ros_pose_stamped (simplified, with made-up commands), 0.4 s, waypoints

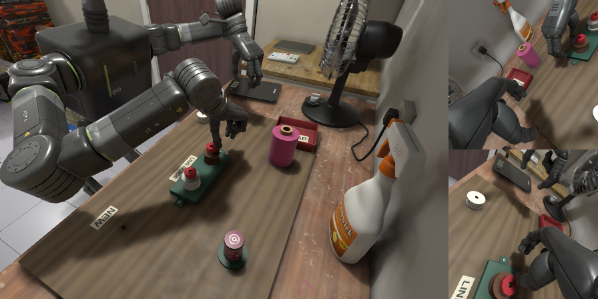R 523 -68 79, 0 0 -100, 19 98 0, 39, tips 9 19 124, 24 73 126, 7 74 125, -10 40 66, -22 39 59. L 479 150 147, 0 0 -100, -90 43 0, 62, tips 15 -9 124, 24 -85 126, 6 -85 125, -10 -40 66, -21 -39 59. Base. Camera 742 -508 459, -34 68 -65, 89 46 2
right_pose: {position: {x: 0.5230, y: -0.0676, z: 0.0790}, orientation: {x: -0.097, y: -0.995, z: 0.002, w: 0.000}}
right_gripper: {position: 0.0390}
right_thumb: {thumb_x: 0.0085, thumb_y: 0.0192, thumb_z: 0.1241}
right_index: {index_x: 0.0238, index_y: 0.0729, index_z: 0.1255}
right_middle: {middle_x: 0.0067, middle_y: 0.0735, middle_z: 0.1251}
right_ring: {ring_x: -0.0100, ring_y: 0.0401, ring_z: 0.0660}
right_little: {little_x: -0.0217, little_y: 0.0393, little_z: 0.0594}
left_pose: {position: {x: 0.4794, y: 0.1500, z: 0.1470}, orientation: {x: 0.536, y: -0.844, z: 0.002, w: 0.000}}
left_gripper: {position: 0.0616}
left_thumb: {thumb_x: 0.0151, thumb_y: -0.0087, thumb_z: 0.1244}
left_index: {index_x: 0.0237, index_y: -0.0850, index_z: 0.1256}
left_middle: {middle_x: 0.0058, middle_y: -0.0855, middle_z: 0.1253}
left_ring: {ring_x: -0.0100, ring_y: -0.0403, ring_z: 0.0658}
left_little: {little_x: -0.0211, little_y: -0.0392, little_z: 0.0593}
base: {forward: 0.0000, left: 0.0000, turn_left: 0.000}

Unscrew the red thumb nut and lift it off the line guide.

right_pose: {position: {x: 0.4957, y: -0.0905, z: 0.0792}, orientation: {x: -0.099, y: -0.995, z: 0.001, w: 0.000}}
right_gripper: {position: 0.0365}
right_thumb: {thumb_x: 0.0167, thumb_y: 0.0221, thumb_z: 0.1236}
right_index: {index_x: 0.0238, index_y: 0.0722, index_z: 0.1255}
right_ring: {ring_x: -0.0100, ring_y: 0.0409, ring_z: 0.0662}
right_little: {little_x: -0.0216, little_y: 0.0386, little_z: 0.0593}
left_pose: {position: {x: 0.4781, y: 0.1503, z: 0.1477}, orientation: {x: 0.536, y: -0.844, z: 0.002, w: 0.000}}
left_thumb: {thumb_x: 0.0153, thumb_y: -0.0086, thumb_z: 0.1243}
left_index: {index_x: 0.0237, index_y: -0.0848, index_z: 0.1256}
left_middle: {middle_x: 0.0058, middle_y: -0.0853, middle_z: 0.1253}
left_ring: {ring_x: -0.0101, ring_y: -0.0404, ring_z: 0.0658}
left_little: {little_x: -0.0207, little_y: -0.0392, little_z: 0.0591}
base: {forward: -0.0002, left: 0.0000, turn_left: 0.000}
